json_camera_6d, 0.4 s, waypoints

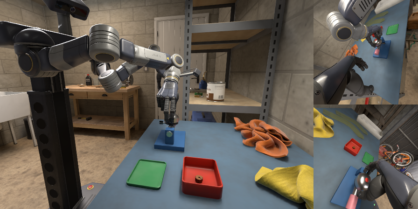R 59 48 589, 1 98 21, -28 20 -94, 61, tips 16 9 125, 24 84 126, 6 85 126, -10 43 56, -22 41 51. L 38 -73 798, 1 98 21, -56 -17 81, 55, tips 15 -12 124, 24 -82 125, 6 -82 126, -10 -40 66, -21 -39 59. Base. Camera 279, -1 -98 -21
{"right": {"position": [0.059, 0.048, 0.589], "rotation": [0.959, 0.051, -0.278, -0.283, 0.201, -0.938], "gripper": 0.061, "thumb": [0.016, 0.009, 0.125], "index": [0.024, 0.084, 0.126], "middle": [0.006, 0.085, 0.126], "ring": [-0.010, 0.043, 0.056], "little": [-0.022, 0.041, 0.051]}, "left": {"position": [0.038, -0.073, 0.798], "rotation": [-0.825, 0.131, -0.550, -0.565, -0.169, 0.807], "gripper": 0.055, "thumb": [0.015, -0.012, 0.124], "index": [0.024, -0.082, 0.125], "middle": [0.006, -0.082, 0.126], "ring": [-0.010, -0.040, 0.066], "little": [-0.021, -0.039, 0.059]}, "base": [0.000, 0.000, 0.000]}

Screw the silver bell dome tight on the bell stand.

{"right": {"position": [0.058, 0.048, 0.589], "rotation": [0.840, -0.122, 0.529, 0.543, 0.168, -0.823], "gripper": 0.064, "thumb": [0.015, 0.008, 0.125], "index": [0.024, 0.087, 0.126], "middle": [0.006, 0.086, 0.126], "ring": [-0.010, 0.040, 0.066], "little": [-0.022, 0.040, 0.057]}, "left": {"position": [0.037, -0.073, 0.798], "rotation": [-0.825, 0.133, -0.549, -0.565, -0.170, 0.807], "gripper": 0.055, "thumb": [0.015, -0.012, 0.124], "index": [0.024, -0.082, 0.125], "middle": [0.006, -0.082, 0.126], "ring": [-0.010, -0.040, 0.066], "little": [-0.021, -0.039, 0.059]}, "base": [0.000, 0.000, 0.000]}
